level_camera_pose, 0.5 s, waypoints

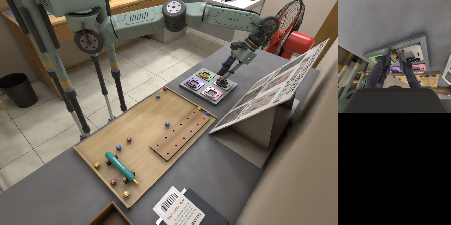R 264 478 703, -48 87 -6, 32 11 -94, 20. Base. Camera 520, 2 72 69, 100 -3 0
R566619426452587494532511406020 B500500500

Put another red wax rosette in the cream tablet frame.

R566617426 B499500500
